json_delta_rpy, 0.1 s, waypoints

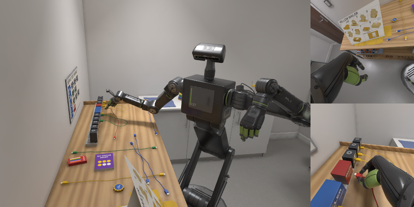R 137 -860 66, 37 -45 -81, -74 -67 3, 2, tips 17 34 124, 16 58 125, 7 45 63, -10 43 56, -22 42 51. L 377 363 336, -24 -1 -97, -97 10 23, 7, tips 15 -31 125, 16 -62 126, 6 -44 74, -10 -40 65, -22 -39 59. Base. Camera 1266 581 781, -73 -59 -35, -63 77 3

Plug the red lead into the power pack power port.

{"right": {"position": {"x": -0.3, "y": 0.1, "z": -5.0}, "rotation": {"roll": -1.9, "pitch": 0.1, "yaw": 3.7}, "grip": 0.00, "thumb": {"thumb_x": 0.0, "thumb_y": 11.2, "thumb_z": -3.7}, "index": {"index_x": 1.9, "index_y": -11.3, "index_z": -4.0}, "middle": {"middle_x": -0.1, "middle_y": 0.1, "middle_z": 0.0}, "ring": {"ring_x": -0.5, "ring_y": -0.2, "ring_z": -0.4}, "little": {"little_x": 0.4, "little_y": 0.0, "little_z": 0.1}}, "left": {"position": {"x": 0.2, "y": -0.4, "z": 0.0}, "rotation": {"roll": -0.3, "pitch": 0.3, "yaw": 0.0}, "thumb": {"thumb_x": 0.6, "thumb_y": 0.8, "thumb_z": 0.0}, "index": {"index_x": -0.6, "index_y": 1.1, "index_z": 0.0}, "middle": {"middle_x": -0.1, "middle_y": -0.1, "middle_z": 0.1}, "ring": {"ring_x": 0.0, "ring_y": 0.1, "ring_z": 0.0}, "little": {"little_x": 0.6, "little_y": 0.2, "little_z": -0.9}}, "base": {"forward": 0.2, "left": -0.2, "turn_left": 0.1}}
